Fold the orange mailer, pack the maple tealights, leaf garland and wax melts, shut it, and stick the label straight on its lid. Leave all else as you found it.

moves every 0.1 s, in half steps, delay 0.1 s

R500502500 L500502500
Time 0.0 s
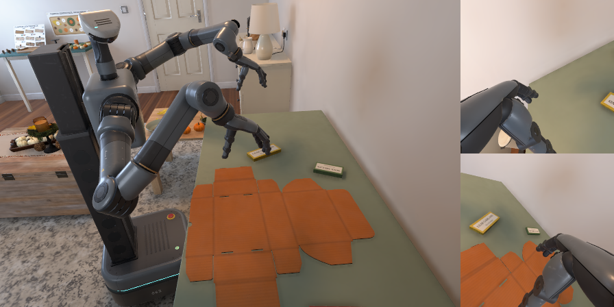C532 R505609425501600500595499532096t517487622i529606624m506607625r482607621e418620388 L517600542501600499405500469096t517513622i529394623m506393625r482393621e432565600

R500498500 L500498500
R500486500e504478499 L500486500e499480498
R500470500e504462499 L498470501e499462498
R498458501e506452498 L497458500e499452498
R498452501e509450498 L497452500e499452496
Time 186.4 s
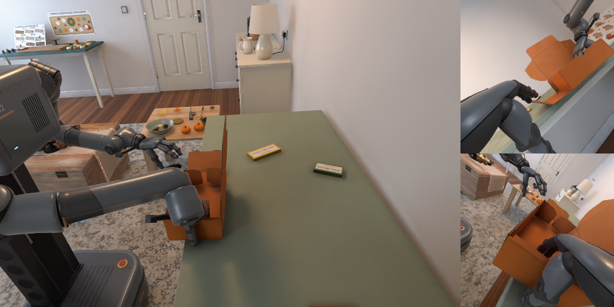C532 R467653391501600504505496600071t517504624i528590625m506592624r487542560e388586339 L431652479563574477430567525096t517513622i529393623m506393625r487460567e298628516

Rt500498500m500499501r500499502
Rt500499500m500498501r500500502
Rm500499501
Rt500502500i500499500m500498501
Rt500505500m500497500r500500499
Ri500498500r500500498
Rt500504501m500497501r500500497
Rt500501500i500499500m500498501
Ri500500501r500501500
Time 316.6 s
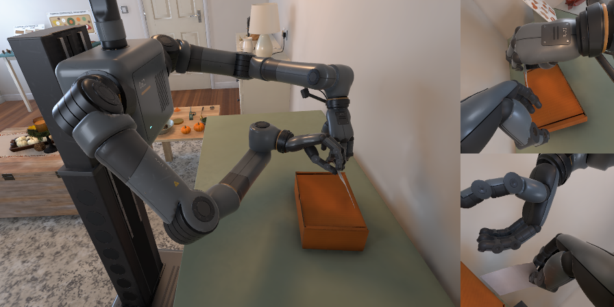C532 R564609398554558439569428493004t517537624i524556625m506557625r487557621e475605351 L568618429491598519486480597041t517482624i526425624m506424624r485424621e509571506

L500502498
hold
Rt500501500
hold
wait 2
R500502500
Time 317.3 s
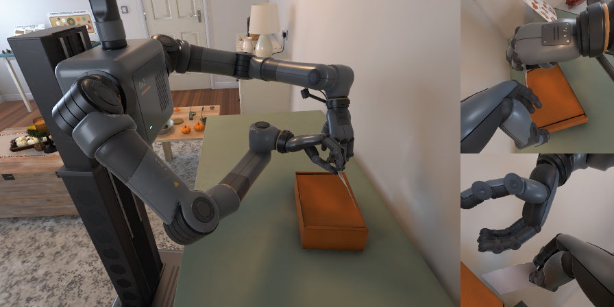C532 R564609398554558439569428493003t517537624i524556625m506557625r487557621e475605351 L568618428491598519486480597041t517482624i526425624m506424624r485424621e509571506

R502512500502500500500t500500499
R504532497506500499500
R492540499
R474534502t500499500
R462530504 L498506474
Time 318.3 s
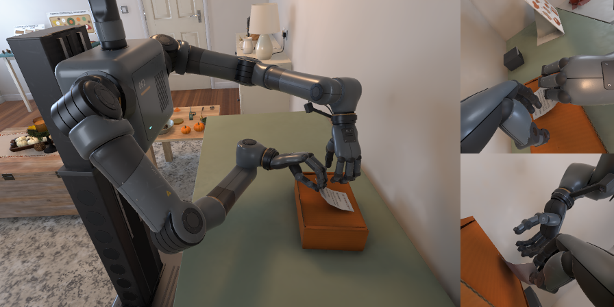C532 R554625398554559440569428491003t517537623i524556625m506557625r487557621e468610350 L566622408490598520486479597041t517482624i526425624m506424624r485424621e511572492

R490536504 L494536448
R496518501 L496538464
R500506500t500501500 L499536478
L498536488
L499528496
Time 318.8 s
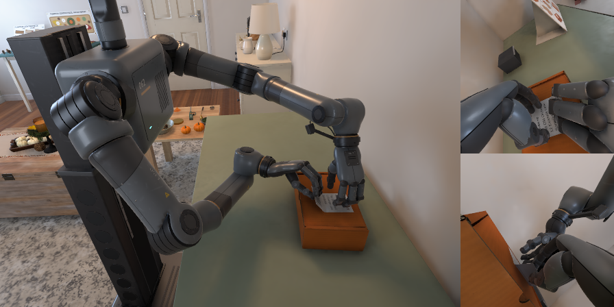C532 R552630398554559440569428491004t517536624i524556625m506557625r487557621e466612351 L565631397491598520486479597041t517482624i526425624m506424624r485424621e511575479

hold
Rt500501499 Lm500499501
L500508502i500499501m500499501
Li500498501m500498502
Rt500496500i500505500m500505500r500505500
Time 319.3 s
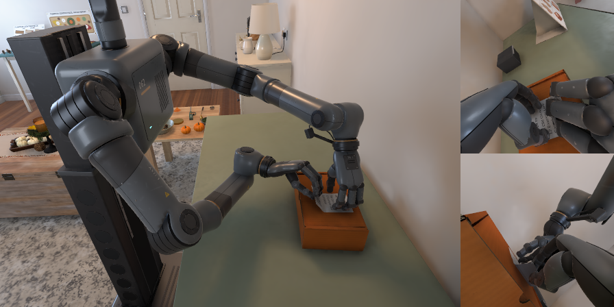C532 R552630398554559440569428491004t517536624i524556625m506557625r487557621e466612351 L565633396491598519486480597040t517482624i526426624m506426624r485424621e510576478

Rt500494500i501506500
Rt500494499 Li500497500m500497501
Rt500496499m500502500r500502500
hold
Lm500496502
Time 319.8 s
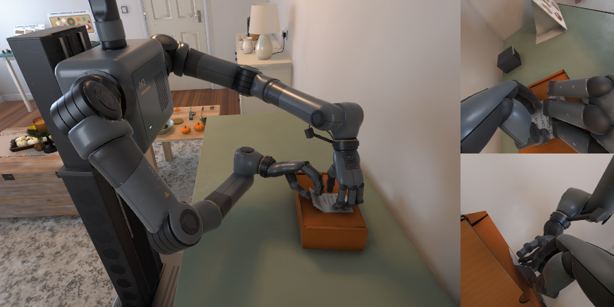C532 R552630398554559440569428491017t517529623i525562625m506562625r486562621e466612351 L565633396491598519486480597040t517482624i526425625m506426624r485424621e510576478

Rt500501500 Li500497500
Rt500502500
Lm500495502
Rt500502500
Rt500502500
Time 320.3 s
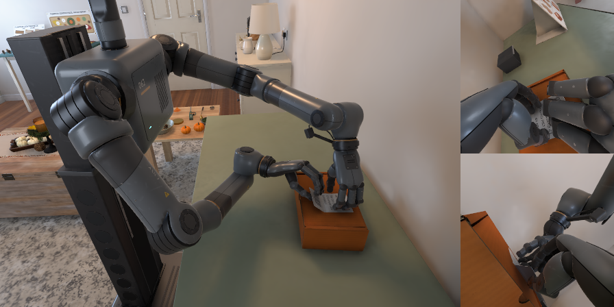C532 R552630399554559440569428491016t517530623i525562625m506562625r486563621e466612351 L565633396491598519486480597041t517482624i526423625m506426624r485424621e510576478

Lm500494502
R500502500t500502500 Li500500501
R492500501
R480496503
R466492503 Lm500493501
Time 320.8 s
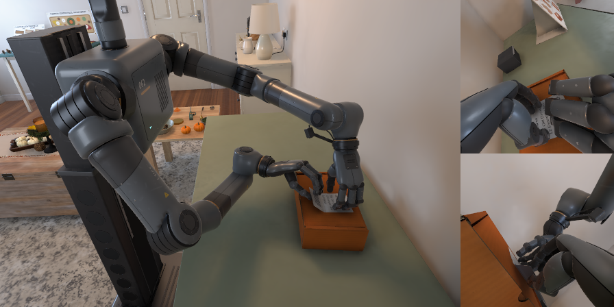C532 R551630399554559440569428491015t518531624i525562625m506562625r486563621e465612351 L565632396491598519486480597041t517482624i526424625m506425625r485424621e510576478

R456488505501500504500t498502500 Li500500499
R453480507502500516500
R457472507507498529500t497500500i500502500m500502500r500502500 L501510506
R474472502518496538500t497498499i500503500m500503500r500503500 L502494516m500494502
R494478499530492540500t497498499 L505476532i500495501m500497501
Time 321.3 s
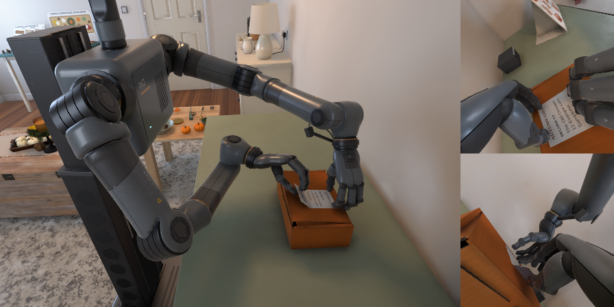C532 R540625400546569444579440490016t517531624i525563625m506563625r486564621e461613348 L565632397491598519486480597042t517482624i526427624m506421625r485424621e510576479

R503486495537490541500t498498499 L508472564m500502500e506482562
R507488495537492541500t499498500 L509482596i500500501m500505499e501488585
R510492496537492541500 L509500612i500501500e492498590
R512494496539490541500t500498500 L511516608m500503499e486502579
R515496494539490541500 L507530570
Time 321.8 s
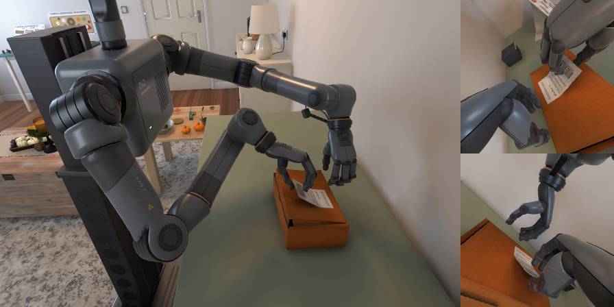C532 R541622400516596476596479483021t515528623i525565625m506565625r486565621e458615348 L567628419491598519486480597042t517482624i526424625m506423625r485424621e510575496

R517500491536492539500t502499500 L502536528
R519502491534492537500 L501524504
R529504491531492532500
R562512492517496518500
R595522489505500505500t499501500
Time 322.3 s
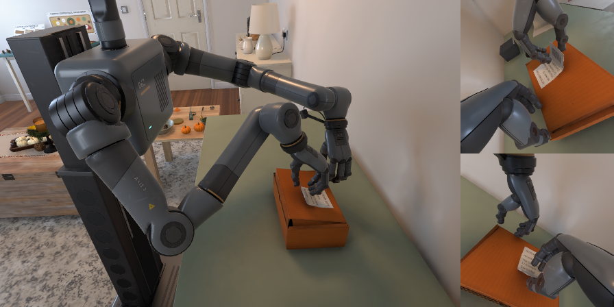C532 R546622399484598508598517491022t518527624i525565625m506565625r486565621e462615353 L568632425491598519486480597041t517482624i526425624m506424625r485424621e508577502

R609532487
R601538486
R563528490
R522512497
L498508502i500499501
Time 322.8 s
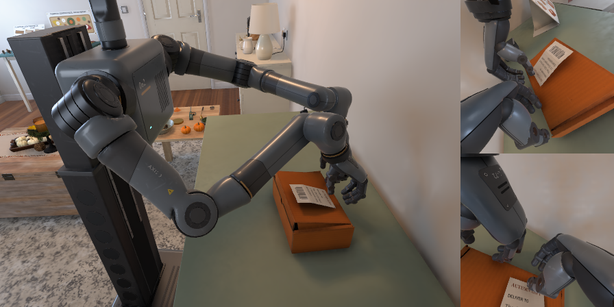C532 R568629396482598509598519491021t517528624i525565625m506565625r486566621e475607358 L568632425491598519486480597041t517482624i526425624m506424625r485424621e508577502

hold
hold
R483478497500492500500 L498488502502492500500
R459454494500484500500 L492468503502486500500
R422460496500484500500 L474466500502484500500
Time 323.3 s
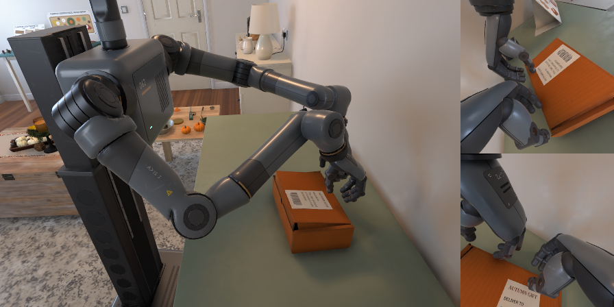C532 R566625396483598508598518495021t517528624i525565625m506565625r486566621e474607357 L568630425490598519482480596042t517482624i526424625m506424625r485424621e508577503

R388478497500484500500 L449480500500484500500
R372494496498484500500 L425492499500486500500
R376504495498486502500 L413496501500486500500i500501499
R406522494 L441500501
R439538495 L480506501
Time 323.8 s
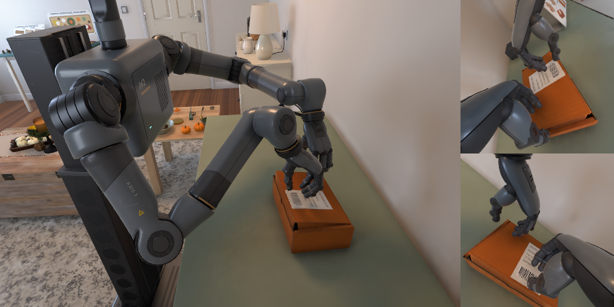C532 R536621395483598505598517508021t517528624i525565625m506565625r486566621e457616349 L551626426489598518468480593042t517482624i526424625m506424625r485424621e503577515

R471546496 L500518498500500502500
R490546498 L504532499
R496542501 L502536500
R496536501 L500534500
R496522501 L500520500
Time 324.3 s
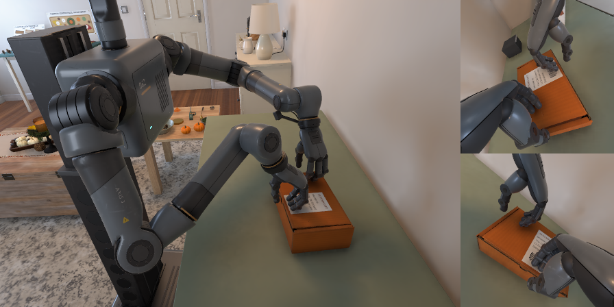C532 R530632394482598505598518508021t517528624i525565625m506565624r486566621e446619347 L550632426488598518468479593041t517482624i526425624m506424625r485424621e502580515

R500508500m500501500 L500508500
R514502502 Le503490504
R525502502
R518502501
Lm500499501
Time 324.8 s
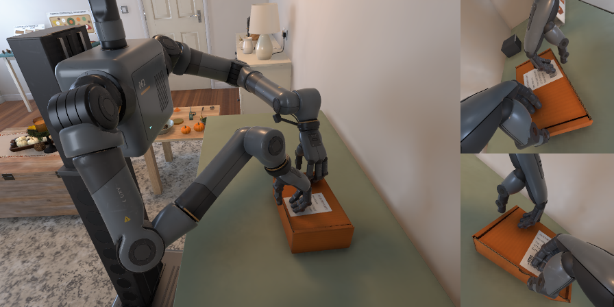C532 R533634395482598505598518508021t517528624i525565625m506566624r486566621e447619347 L550633425488598518468480593041t517482624i526425624m506425624r485424621e502580515

hold
R500502500 Lm500498501
hold
R500504500 L502506502m500498501
R500506500 L507506503500502502500
R500508500500502500500
R504508501
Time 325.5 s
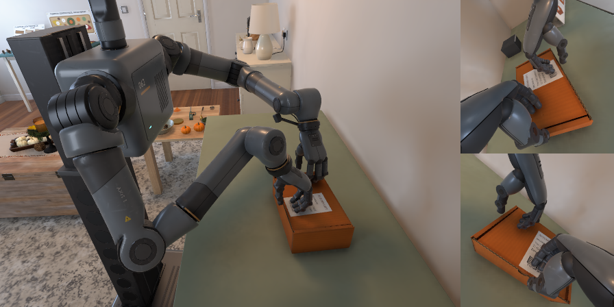C532 R533634395482598505598518508021t517528624i525565625m506566624r486566621e447619347 L551633425488598517469480593041t517482624i526425624m506425624r485424621e502580515

R516506501 Lm500497501
R527506502m500500501
R523504503i500503500m500501501
hold
Lm500496502
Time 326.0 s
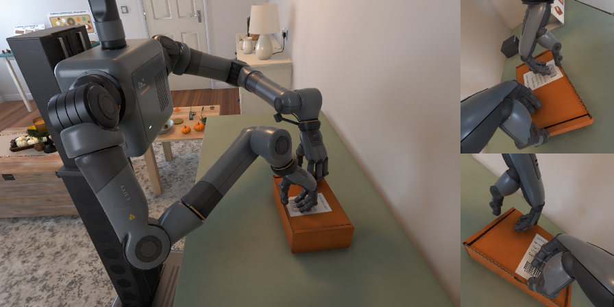C532 R537634395482598505598518507019t517528624i525564624m506564624r486566621e450618348 L551633426488598517470480593041t517482624i526425624m506425624r485424621e502580515

Ri500503501m500503501
R504506499
R524506496
R546506495m500503501
R554506498 Lm500496501
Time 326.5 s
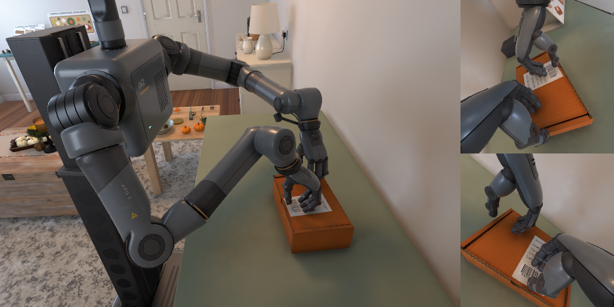C532 R540633395482598505598518507020t517528624i525565624m506564624r486566621e452618349 L551633426488598517469480593041t517482624i526425624m506425625r485424621e502580515

R553506502
R548506509m500504501
R545506515i500504501
R535506527
R519506533i500505501m500504502 Lm500495501
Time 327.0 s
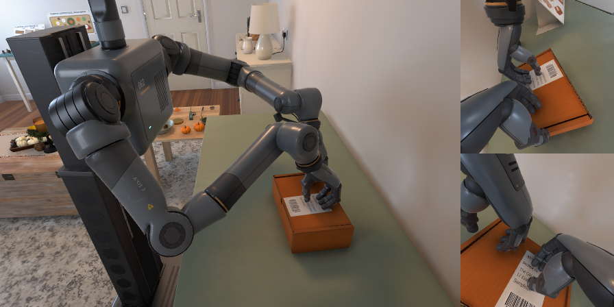C532 R553633397482598505598518507021t517528624i525564624m506565624r486566621e462614352 L551633426488598517469480593041t517482624i526425624m506425625r485424621e502580515

R508508525
R504508510
Ri500503501
Lm500495501
R498508502
R481510505e491502491
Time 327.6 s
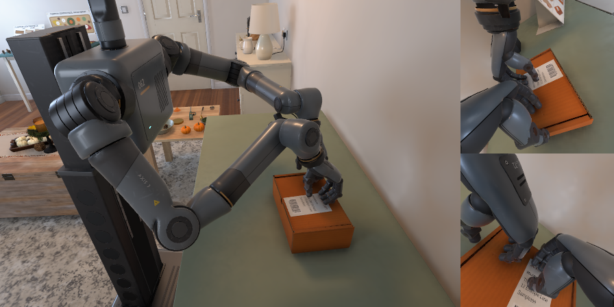C532 R554633401482598505598517507022t517528624i525566625m506566625r486566621e465613355 L551633426488598518469480593041t517482624i526425624m506425625r485424621e502580515

R461510508500498502500
R446512502500498502500m500501501
R441512495i500499500 L502508500
R440514491 Lm500495501
R440514491i500498499m500499500
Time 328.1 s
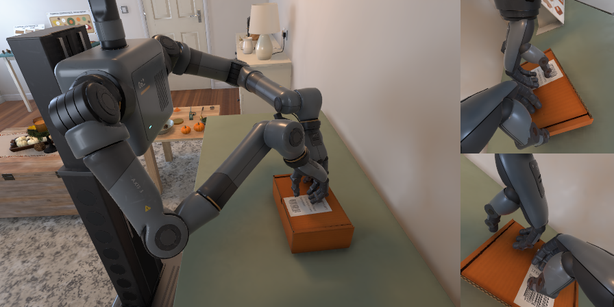C532 R544633402483598505598516508024t517528624i525568625m506567625r486566621e458616352 L551633426488598517469480593041t517482624i526425624m506424624r485424621e502580515

R444512490i500498499
R449512486
R469510481i500499500 Lm500494502
R491510479
R501508478
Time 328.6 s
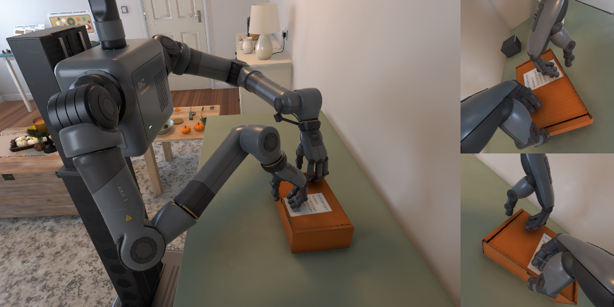C532 R531634398483598505598517508021t517528624i525565624m506565624r486566621e446619347 L551633426488598517469480593041t517482624i526425624m506424624r485424621e502580515

R503508477
R502508486
Rm500503501
R501508496
Lm500494502
hold
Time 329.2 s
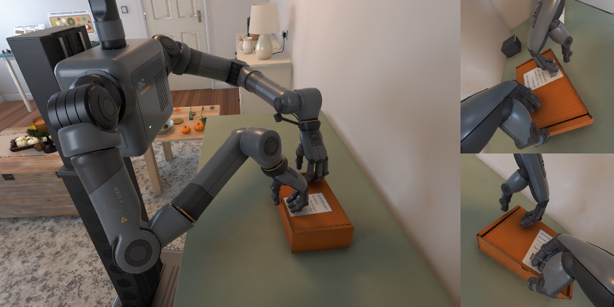C532 R531634395482598505598517508020t517528624i525565624m506564624r486566621e445619346 L551633426488598517469480593041t517482624i526425624m506424624r485424621e502580515

Ri500501500m500504501
R501502496t500497500i500505501m500507501r500503500
R501470494500500500500t500492500i501512501m500514501r499509500 Lm500494502
R503434491502498498500t500487500i502516500m500516500r499514500 L502500502t500503500i500497500m500491502r500497500
R505426481501494494500t500483500i502516499m500516499r499515500 L503466506500496500500t500509500i501491500m500483501r499491500
R509438466501492492500t500482500i501515499m500514499r498517500 L502428514498492498500t500514500i501486500m500479500r499486500
R514448445503490491500t500482500i501515500m500515500r498517500 L497418533495488497500t500517500i502483500m500485498r499484500
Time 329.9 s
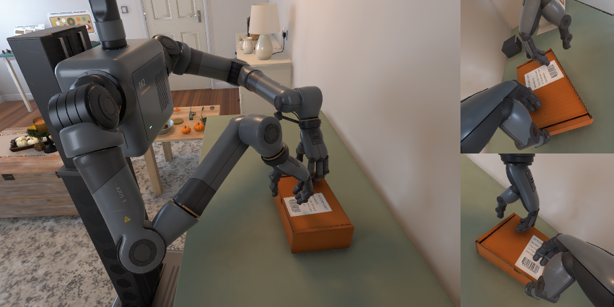C532 R532621391485599505598514511055t517513624i527583625m506584624r484581621e449617344 L551627427488598517467480592055t517487624i527419624m506412626r484419621e502577518

R519452426502490490500t500482499i501515500m500516500r499515499 L494428556493482497500t500518500i502483501m500489499r499485499
R528460407502490490500t500483498i501513500m500516500r498517499 L495442582491478497500t500517498i502484499m500489499r498483500
R535468389500490490500r499512500 L494452606491478497500t501511498i501490498m500492500
R541480372500490490500i501506499 L492466633491480497500r499492500e414448600
R543488370502490490500 L489480639491480497500t500503499e405438592
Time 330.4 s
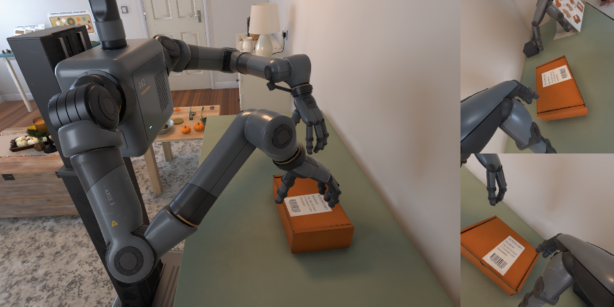C532 R538610370493600506598505520096t516489622i529603624m506605625r482605621e448613337 L550611444489599508452488587096t517510623i529397624m506394624r482395621e492570534

R525494415 L492492590
R508500470 L497500531
R503504495
L504504499
hold
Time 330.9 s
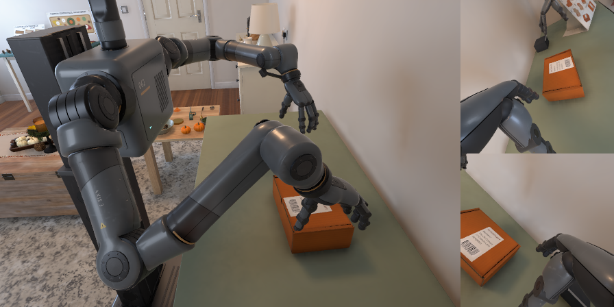C532 R544608352498600507597500524096t516487622i529605624m506607624r482607621e448610332 L549607464491599503444492583096t517513622i529398625m506393625r482393621e478562547

hold
hold
hold
hold
L500504502500498500500
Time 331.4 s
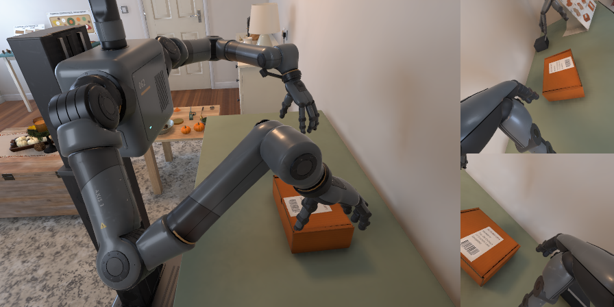C532 R544608352498600506597500524096t516487622i529605624m506607624r482607621e448610332 L549607463490599504444492583096t517513622i529398625m506393625r482393621e478562547

hold
hold
hold
L500502500
hold
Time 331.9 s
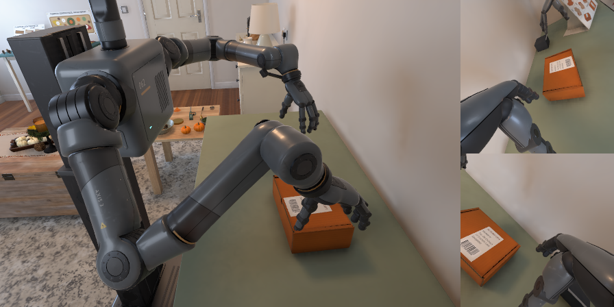C532 R544608352498600506597501524096t516487622i529605624m506607624r482607621e448610332 L549607464490599503444492582096t517513622i529398625m506393625r482393621e478562547

hold
hold
hold
hold
hold
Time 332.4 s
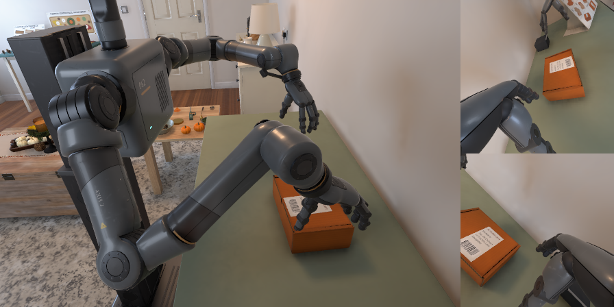C532 R544608352498600506597501524096t516487622i529605624m506607624r482607621e448610332 L549607464490599504444492582096t517513622i529398625m506393625r482393621e478562547

hold
hold
hold
hold
hold
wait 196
done
